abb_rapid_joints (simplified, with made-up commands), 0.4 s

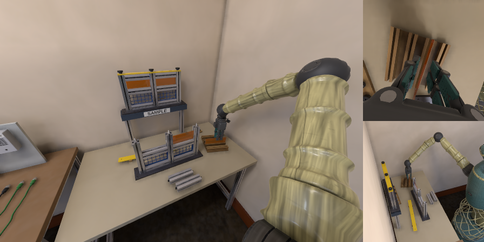R joints 151 53 -9 94 128 52 -69, 636 -691 93, -1 0 -100, -92 40 1, 28. Torso joints 555. Base. Head -31 30. Camera 129 -48 679, 74 -44 -50, -51 -86 0
MoveAbsJ [151.4,53.2,-9.1,93.9,128.0,52.2,-69.1], v10, fine, tool0;
g_MoveTo 27.9;
Set_torso [555.1];
Set_base [0.0,0.0,0.0];
Set_head [-30.9,30.0];

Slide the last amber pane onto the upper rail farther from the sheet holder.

MoveAbsJ [149.3,53.8,-8.7,94.0,127.2,50.0,-68.6], v60, fine, tool0;
